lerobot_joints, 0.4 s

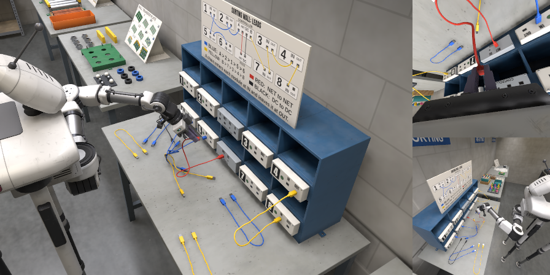R joints -84 108 78 124 -101 -54 -19, 719 58 249, 53 -27 -80, 45 89 0, 14. Torso joints 601. Base. Camera 175 -976 1173, 39 68 -62, 87 -50 0
{"j1.pos": -83.9, "j2.pos": 108.1, "j3.pos": 78.3, "j4.pos": 124.0, "j5.pos": -100.8, "j6.pos": -54.1, "j7.pos": -18.6, "grip.pos": 13, "t1.pos": 600.9, "forward.pos": 0.0, "left.pos": 0.0, "turn_left.pos": 0.0}

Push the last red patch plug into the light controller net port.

{"j1.pos": -73.6, "j2.pos": 108.0, "j3.pos": 76.7, "j4.pos": 118.0, "j5.pos": -84.8, "j6.pos": -66.3, "j7.pos": -49.3, "grip.pos": 0, "t1.pos": 600.0, "forward.pos": 0.1, "left.pos": 0.0, "turn_left.pos": 0.0}
